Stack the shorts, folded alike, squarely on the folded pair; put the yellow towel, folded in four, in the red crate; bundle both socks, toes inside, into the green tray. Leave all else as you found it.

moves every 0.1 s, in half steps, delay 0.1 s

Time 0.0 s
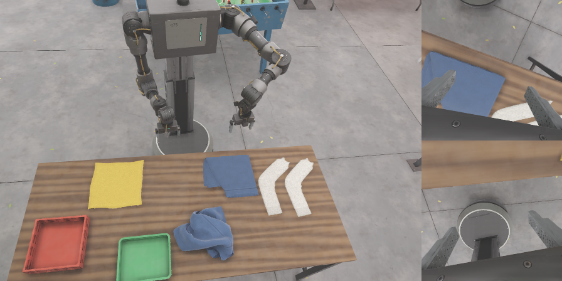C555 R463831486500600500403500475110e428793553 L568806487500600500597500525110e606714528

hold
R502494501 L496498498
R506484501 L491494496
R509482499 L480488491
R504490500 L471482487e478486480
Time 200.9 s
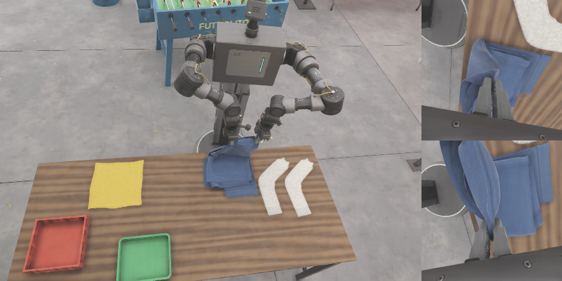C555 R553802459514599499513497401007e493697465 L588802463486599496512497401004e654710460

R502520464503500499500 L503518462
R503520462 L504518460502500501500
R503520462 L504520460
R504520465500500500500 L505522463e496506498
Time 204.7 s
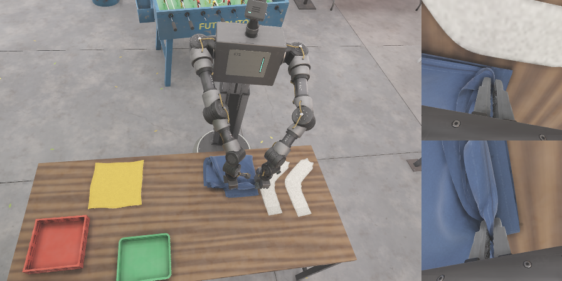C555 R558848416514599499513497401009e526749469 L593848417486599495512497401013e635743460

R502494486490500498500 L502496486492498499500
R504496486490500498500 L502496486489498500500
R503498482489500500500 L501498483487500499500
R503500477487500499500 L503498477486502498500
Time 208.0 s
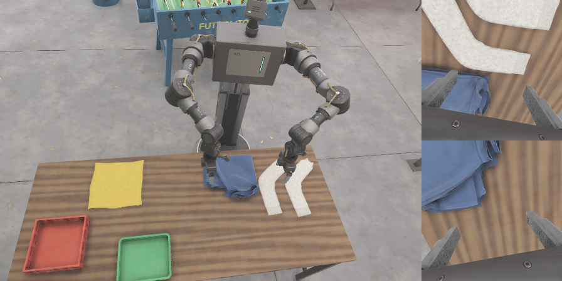C555 R521807417505600491513491401108e481711464 L619807421497599490512490401107e663710463

R452470525510502507503 L528468527512500497500
R467482516507502503500e491476507 L518478519508500497500
R484492506506500502500e498486504 L509490510
hold
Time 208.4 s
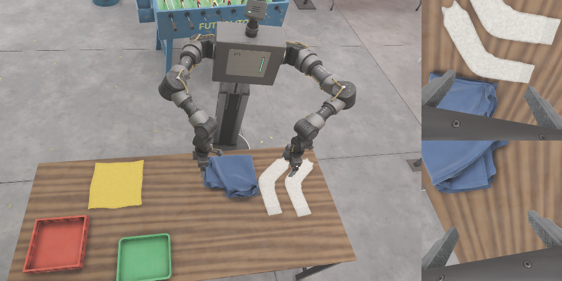C555 R511800422500600499512499401110e476705467 L625800427499600499512499401110e667705465

hold
R500500500500500500500
R499500502
hold
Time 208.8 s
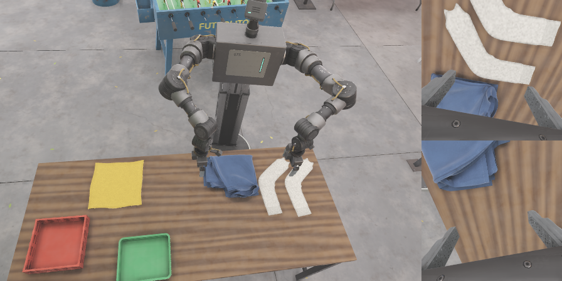C555 R510800422500600500513500401110e476705467 L626800427500600499512499401110e667704465

L496504498500498500497
L489510495
L475518492500500500489
L460526487
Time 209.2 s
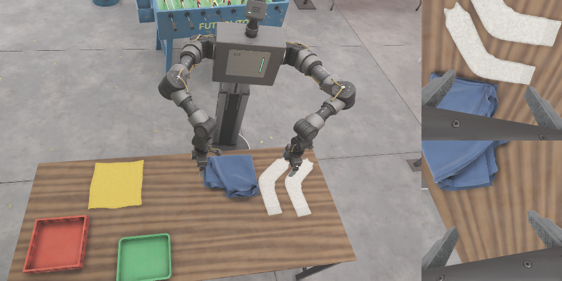C555 R510800422500600500513500401110e476705467 L625801427500600500513500401107e666705464

L450534485500500500491e445520481
L443540485
L442540482500500500491
L444540483
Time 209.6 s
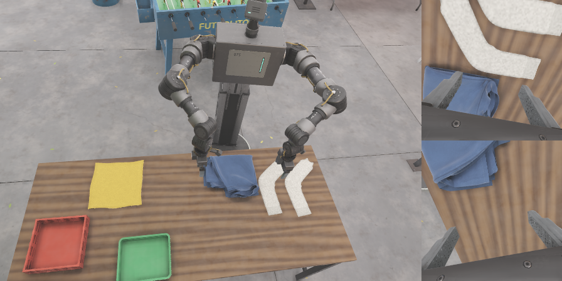C555 R510800422500600500513500401110e476705467 L615808423500600500513500401090e655710461

L444540483500500500491
L444542483
R500500500 L446540484498500499491
L446536484
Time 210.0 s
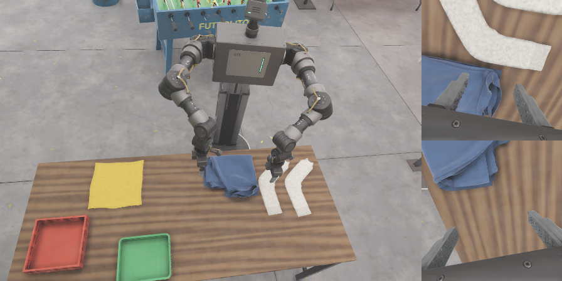C555 R510800422500600500513500401110e476705467 L603817420500600501513501401072e641718458

L456530486
L469522491499502502497
L483512495
L494504498
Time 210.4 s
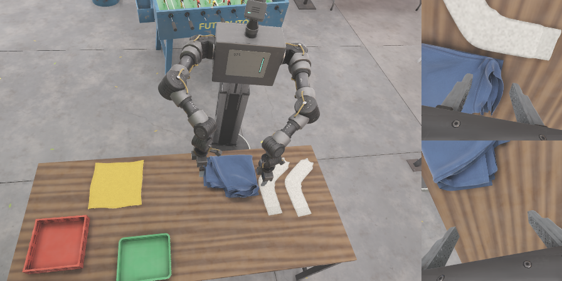C555 R510800422500600500513500401110e476705467 L594823417500600500512500401060e630724458

hold
hold
hold
L500508500500500500497
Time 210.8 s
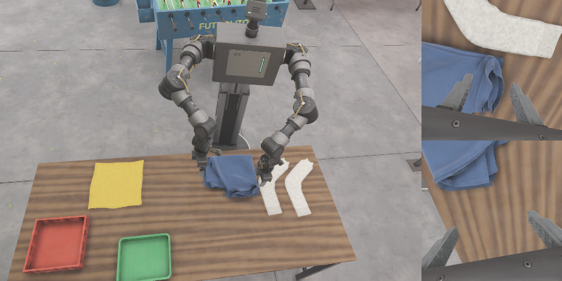C555 R510800422500600500513500401110e476705467 L593824416500600500512500401060e629725458

L499520497500500500491
L499538497
L499552497500500500489
L496562498
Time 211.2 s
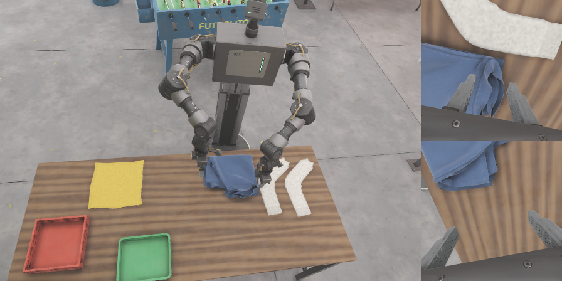C555 R510800422500600500513500401110e476705467 L593829416500600500512500401046e628728458

L496564498
L498562499
L498558499
L500544500
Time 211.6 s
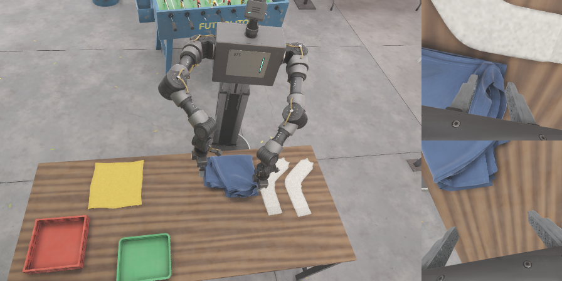C555 R510800422500600500513500401110e476705467 L592843416499600500512500401046e622739460

L500528500
L500512500
hold
hold
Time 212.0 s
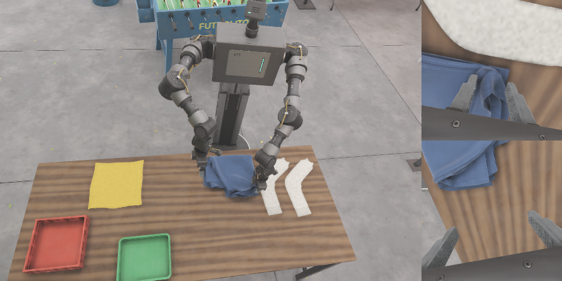C555 R510800422500600500513500401110e476705467 L592848416499600500512500401046e618745462

L501500498500498500460
L500500500500500500460
L500500500500500500460
L502498501498500499471
hold
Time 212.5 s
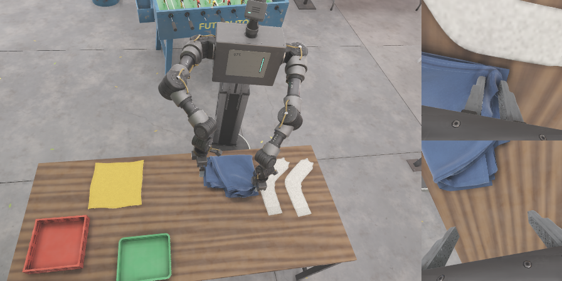C555 R510800422500600500513500401110e476705467 L592848415499600500512500401015e618745462

L500500500500500500500
hold
L500500500
hold
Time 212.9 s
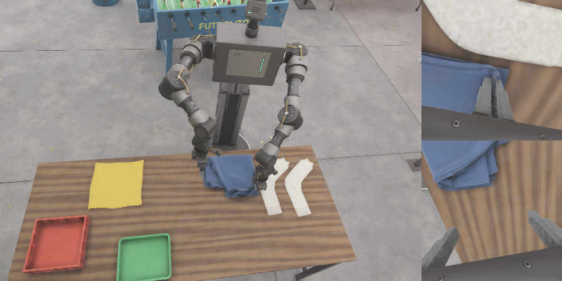C555 R510800422500600500513500401110e476705467 L592848416500600500512500401004e618745462

hold
hold
L503500499498500499500
L505500498496500498500
L509500495492500499500
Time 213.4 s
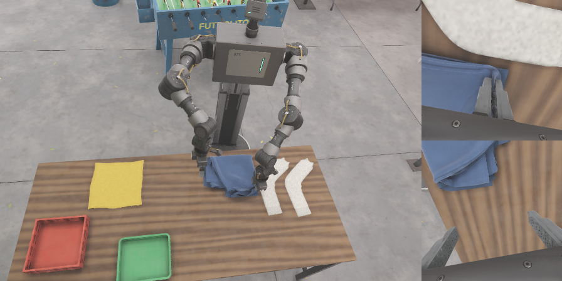C555 R510800422500600500513500401110e476705467 L593848415500600499512499401004e619745462

L514498493487500499500
L517498492486500498500
L517498490484500497500
L514502487483500499500
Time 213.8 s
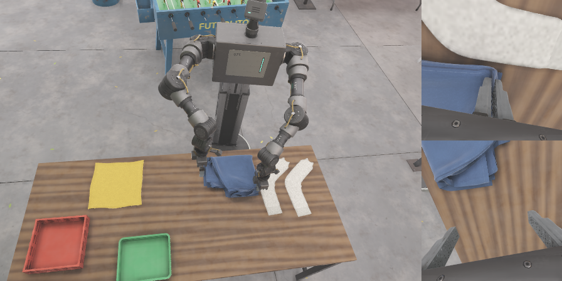C555 R510800422500600500513500401110e476705467 L595848414501599490512490401004e625743461

L511502485483500499500
L509504484486500498500
L509504484486500498500
L507504488488500497500
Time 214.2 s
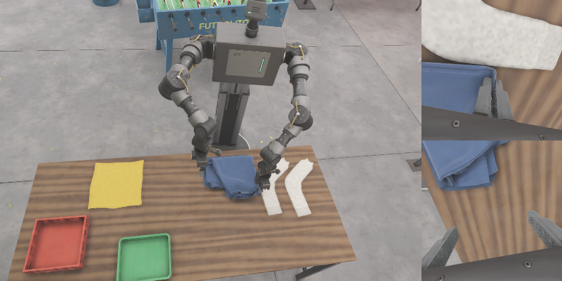C555 R510800422500600500513500401110e476705467 L598848411502598479512479403004e630743460

L504502491492500499500e509510504
hold
L503502499
hold
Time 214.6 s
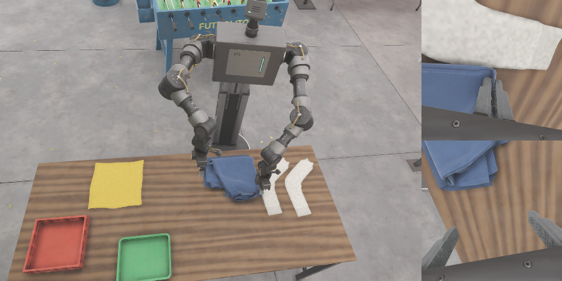C555 R510800422500600500513500401110e476705467 L598849409503597475512474404004e632744461

hold
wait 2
L499498502
L496494505
L494490508
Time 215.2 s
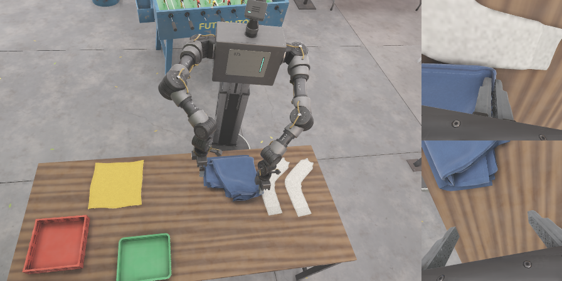C555 R510800422500600500513500401110e476705467 L598849409503597474512474404004e632744461

L491488511
L490486513
L487486514
L487490516
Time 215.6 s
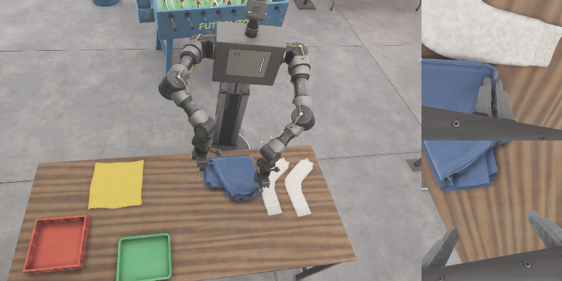C555 R510800422500600500513500401110e476705467 L597846412503597474512474404004e633742460

L486496518
L486502518
L484506517
L488510512
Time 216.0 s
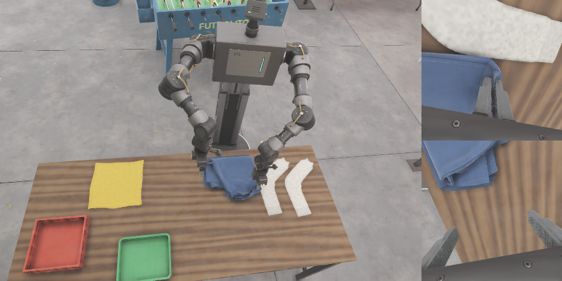C555 R510800422500600500513500401110e476705467 L594846415503597474512474404004e633742460

L492514508
L498514504
L501510503
hold
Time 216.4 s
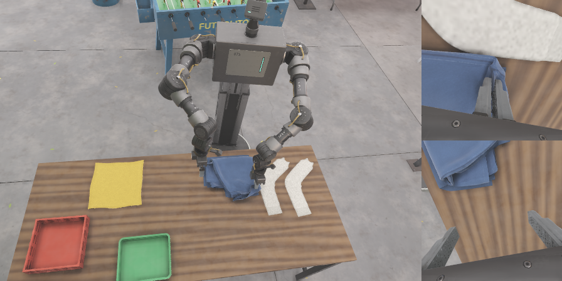C555 R510800422500600500513500401110e476705467 L592848417503597474512474404004e632744461

hold
hold
R507506503501500498497
R518512508500500496490
R533524514502500490500 L500502500
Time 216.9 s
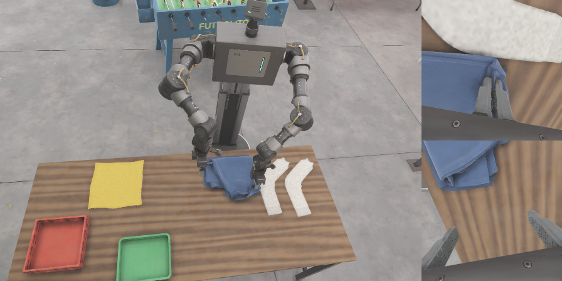C555 R511800422500600500513500401110e476705467 L592848417503597474512474404004e632744461

R546534520502500486485
R553540523502500486500
R557540524503500484493
R559540525501500483500
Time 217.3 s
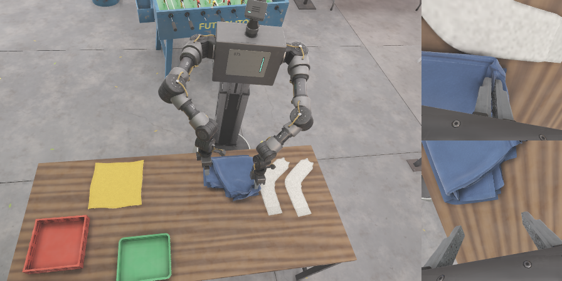C555 R520807426509600501513500401092e475711466 L592848417503597474512474404004e632744461

R557542524501500483492
R557542524503500484500
R557540524503500484492
R559540525502500481500
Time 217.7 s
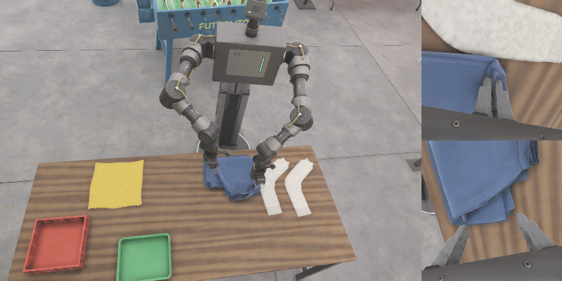C555 R532816431521598502513500401077e475720466 L592848417503597474512474404004e632744461

R557540524502500481492e504540500
R557540524501500483500
R556540522502500486500
R549550519502500490500
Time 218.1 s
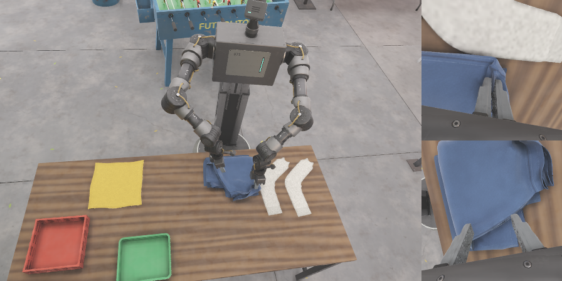C555 R544824436533594504513500401061e477729466 L592848417503597474512474404004e632744461

R541556511
R536558507
R532554507
R525540506
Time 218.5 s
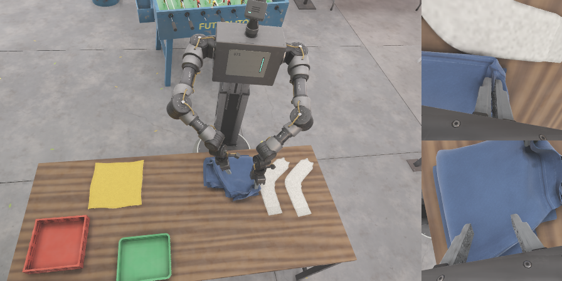C555 R553836439537593505513500401061e483739466 L592848417503597474512474404004e632744461

R516526504
R506512501
R502504501
hold
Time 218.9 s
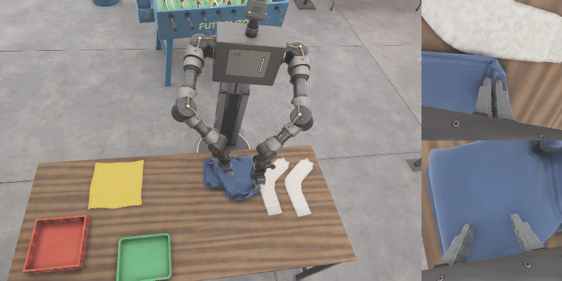C555 R557842440537593505513500401061e488744466 L592848417503597474512474404004e632744461

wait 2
R500502500
R500506500
R499510502
R497510501
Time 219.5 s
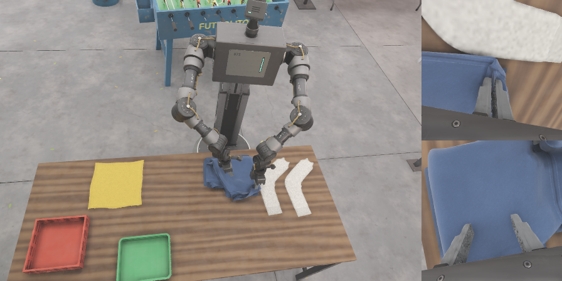C555 R557843440537593505513500401061e488744466 L592848417503597474512474404004e632744461

R497510501
R499512502
R499512502
R500510500
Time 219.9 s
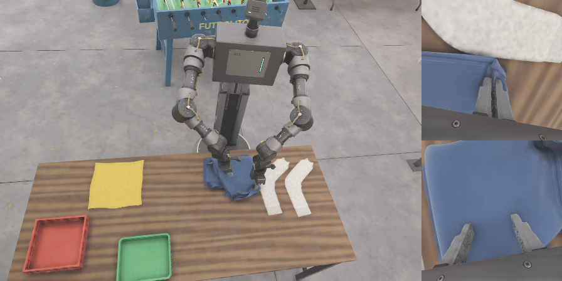C555 R557844441537593505513500401061e488746467 L592848417503597474512474404004e632744461

R500510500
R499510502
R497510501
R497510501
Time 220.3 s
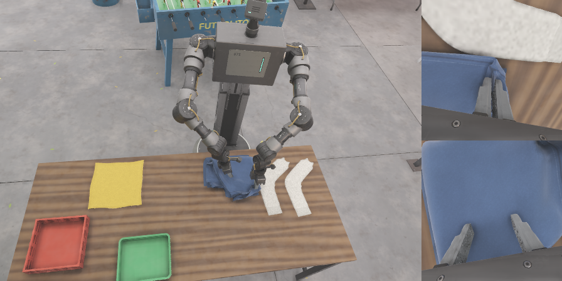C555 R557847441537593505513500401061e489748467 L592848417503597474512474404004e632744461

R499510502
R499510502
R500512500
R500512500
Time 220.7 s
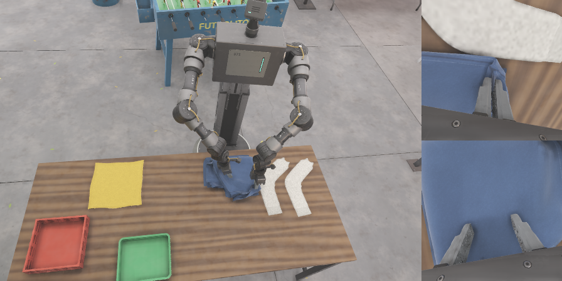C555 R557849441537593505513500401061e489749467 L592848417503597474512474404004e632744461

R499508502
R500498500 L500500500
hold
R500500500
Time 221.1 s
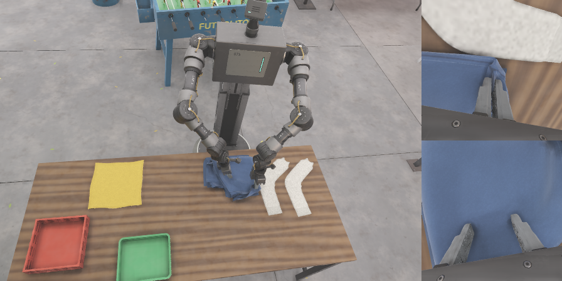C555 R557850441537593504513500401061e489750468 L592848417503597474512474404004e632744461

hold
hold
R500500500
R499500502
R498500504
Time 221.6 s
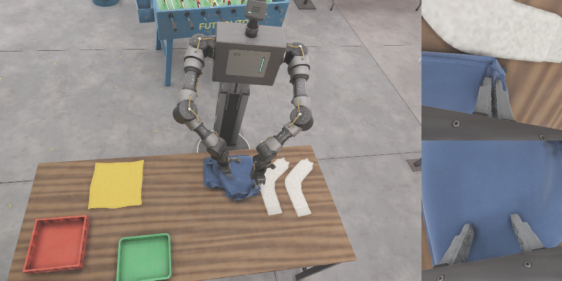C555 R557850441537593505513500401061e489750467 L592848417503597474512474404004e632744461

R498500506
R496500509
R493500512
R492500514501500498500
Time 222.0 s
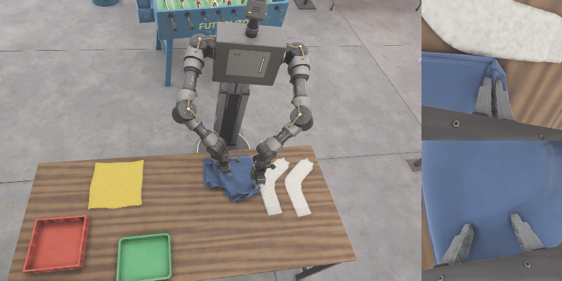C555 R556850442537593504513500401061e488750468 L593848417503597474512474404004e632744461

R492500514
R492502514
R493502512
R496500509
